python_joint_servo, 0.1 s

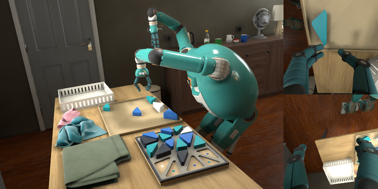R joints 84 131 -14 108 -44 116 120, 299 -401 1093, 0 0 -100, 0 100 0, 126, tips 0 -75 146, 12 74 147, -12 74 147. L joints 138 23 -87 81 -72 82 92, 454 -132 848, 0 -1 -100, 99 11 0, 37, tips 0 28 145, 12 -26 147, -12 -26 147. Torso joints 319. Base. Camera 679 1447 1361, -12 -94 -33, -98 16 -9
right.servo_j([1.462, 2.281, -0.253, 1.892, -0.776, 2.017, 2.088])
right.gripper.move(0.126)
right.move_thumb(0.000, -0.075, 0.146)
right.move_index(0.012, 0.074, 0.147)
right.move_middle(-0.012, 0.074, 0.147)
left.servo_j([2.410, 0.402, -1.514, 1.420, -1.263, 1.436, 1.609])
left.gripper.move(0.037)
left.move_thumb(0.000, 0.028, 0.145)
left.move_index(0.012, -0.026, 0.147)
left.move_middle(-0.012, -0.026, 0.147)
torso.move(0.319)
base.move(0.000, 0.000, 0.000)

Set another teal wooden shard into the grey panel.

right.servo_j([1.458, 2.280, -0.250, 1.891, -0.777, 2.016, 2.088])
left.servo_j([2.409, 0.402, -1.515, 1.420, -1.264, 1.434, 1.609])
base.move(-0.016, 0.027, 0.000)
